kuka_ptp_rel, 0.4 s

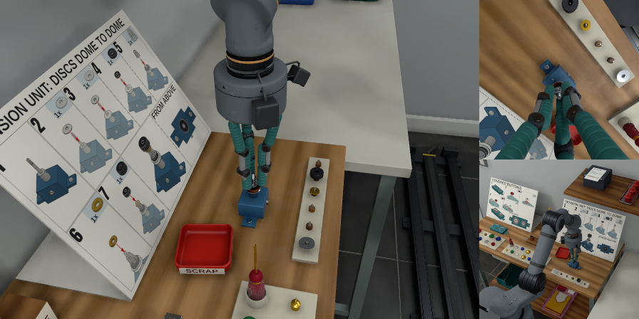R joints 21 -22 42 95 -13 50 -102, 610 -48 71, 0 0 -100, -100 0 0, 14. Torso joints 796. Camera 494 448 529, 21 -74 -63, -97 -23 -4

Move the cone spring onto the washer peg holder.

PTP_REL {A1 -0.24, A2 0.32, A3 -2.67, A4 -0.96, A5 -1.29, A6 4.33, A7 -1.31}
GRIP(8.8)
